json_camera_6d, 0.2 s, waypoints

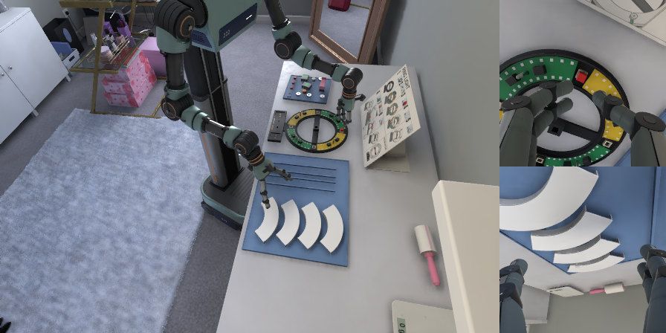R 108 93 1192, 51 75 41, 58 -66 48, 126, tips 0 -75 146, 12 74 147, -12 74 147. L 444 -219 1480, 8 63 78, 17 76 -63, 22, tips 0 20 145, 12 -19 147, -12 -19 147. Base. Camera 1121, -8 -63 -77
{"right": {"position": [0.108, 0.093, 1.192], "rotation": [-0.635, 0.012, 0.773, 0.576, -0.659, 0.483], "gripper": 0.126, "thumb": [0.000, -0.075, 0.146], "index": [0.012, 0.074, 0.147], "middle": [-0.012, 0.074, 0.147]}, "left": {"position": [0.444, -0.219, 1.480], "rotation": [0.982, -0.184, 0.051, 0.175, 0.757, -0.629], "gripper": 0.022, "thumb": [0.000, 0.020, 0.145], "index": [0.012, -0.019, 0.147], "middle": [-0.012, -0.019, 0.147]}, "base": [0.000, 0.000, 0.000]}

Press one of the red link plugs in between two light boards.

{"right": {"position": [0.107, 0.092, 1.192], "rotation": [-0.635, 0.013, 0.772, 0.576, -0.658, 0.484], "gripper": 0.126, "thumb": [0.000, -0.075, 0.146], "index": [0.012, 0.074, 0.147], "middle": [-0.012, 0.074, 0.147]}, "left": {"position": [0.446, -0.210, 1.489], "rotation": [0.980, -0.193, 0.053, 0.183, 0.751, -0.634], "gripper": 0.022, "thumb": [0.000, 0.020, 0.145], "index": [0.012, -0.019, 0.147], "middle": [-0.012, -0.018, 0.147]}, "base": [0.000, 0.000, 0.000]}
